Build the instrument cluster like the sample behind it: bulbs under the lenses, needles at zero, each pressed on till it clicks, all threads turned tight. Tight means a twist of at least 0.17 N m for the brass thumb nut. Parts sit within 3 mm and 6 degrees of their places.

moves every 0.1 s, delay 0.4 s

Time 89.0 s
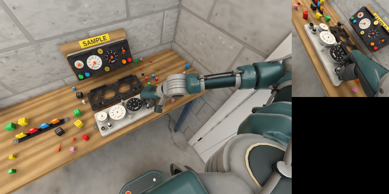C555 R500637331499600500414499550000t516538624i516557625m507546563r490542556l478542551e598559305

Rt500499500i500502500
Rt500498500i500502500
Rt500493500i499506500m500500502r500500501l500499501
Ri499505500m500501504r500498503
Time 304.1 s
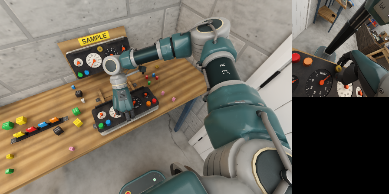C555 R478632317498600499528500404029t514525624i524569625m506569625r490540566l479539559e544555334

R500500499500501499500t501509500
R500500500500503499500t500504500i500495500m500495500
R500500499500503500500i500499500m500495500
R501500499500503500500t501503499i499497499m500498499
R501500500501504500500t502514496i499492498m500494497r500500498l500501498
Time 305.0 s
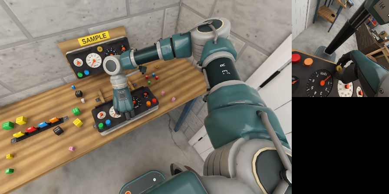C555 R478632317499600499524500403019t515530624i524564625m506564625r490540566l479539559e545555334

R501500499500549500500t504523491i498488496m500488495r500500497l500500498e542498490
R501500499500554500500r500501497l500500498
R500500498501555500500l500501498
R500500498501554500500r500501497l500501498
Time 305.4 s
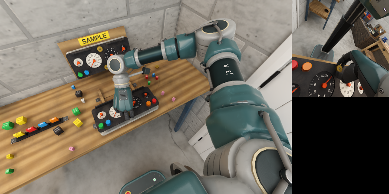C555 R479633317499600500498500400016t514532624i524563625m506564625r490540562l479540555e554555332

R500499498500545500500e526486487
R500499499500534500500
R500500499500529500500t505523491r500501499l500501499
R501500498501528500500e513496493
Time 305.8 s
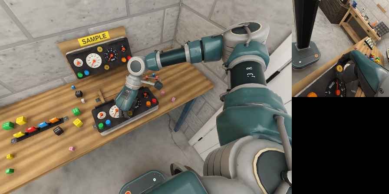C555 R479632317500600501427500432016t514533623i524563625m507564625r490541559l479541553e571553326

R501500497501528500500e515510492
R500500497500528500500i497487495r500501499
R500500497500528500500
R501500497500529499500
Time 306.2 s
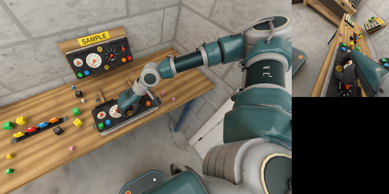C555 R479632317500600500403500477016t515533623i524564625m507564625r490542557l478541551e577548323

R501500497500534499500e505535494
R500500497501540499500
R500500497501546499500e479527510
R499500497500552499500
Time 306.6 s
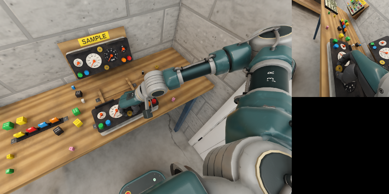C555 R479632316499600500402499518016t514533623i524563625m507564625r490543556l478542551e581556320

R498500497500551499500
R498500497501541499500t506522492m499486494e456522514
R499499497501528499500
R500499497500514499500t509522492
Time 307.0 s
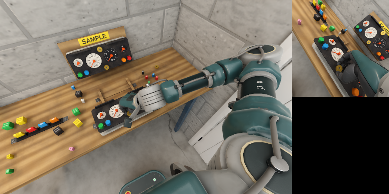C555 R479632316500600499430500572016t514533623i524564625m507564625r490543556l478542551e573569324

hold
hold
Rt506514496i499493498m499491497
R500500498t501502500i500499500m500498500
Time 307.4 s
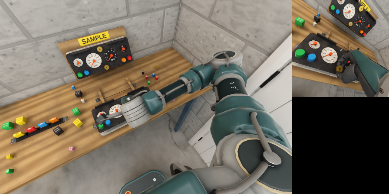C555 R478632316499600499476500597016t511533623i524563625m506565625r490543556l478542551e560576327

Rt500499500i500501500m500501500
R500499499t500499500i499501500m500501500
Rt500498499i499502499m500501499
R499500500t500498500i500502500m500502500
